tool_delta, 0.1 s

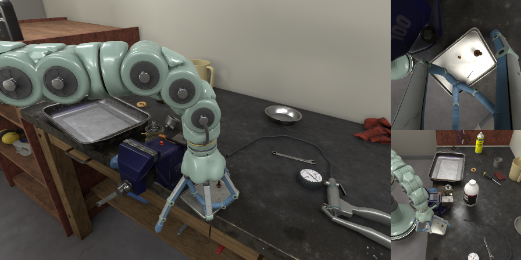R 41 469 395, 10 99 3, 66 -4 -75, 1, tips 0 -6 165, 120 -39 179, 4 6 166, -4 6 165, -117 -38 182. Camera 456, 1 51 86, 100 -3 0

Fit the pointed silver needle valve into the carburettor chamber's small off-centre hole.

R499501497500500500499t500502498i493502504m497496497r502497498l504501502
